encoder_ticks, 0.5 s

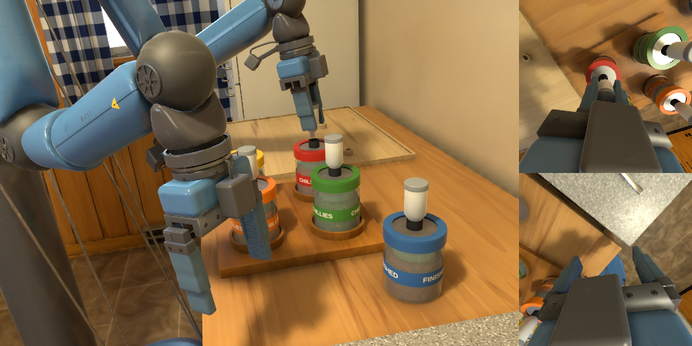R joints 36 -2 116 0 -106 0, 370 -430 125, 11 -8 -99, -60 -80 0, 94. L joints -31 22 93 0 -105 0, 521 -44 172, 15 -9 -98, -50 -86 0, 28. Torso joints 829. Base. Camera 416 -826 410, -1 92 -39, 99 -4 -10
2463,2026,3370,2048,840,2052,94,1700,2296,3111,2046,853,2053,28,829,0,0,2048

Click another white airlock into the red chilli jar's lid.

2463,2026,3370,2048,840,2051,94,1704,2291,3093,2048,876,2045,18,829,0,0,2048
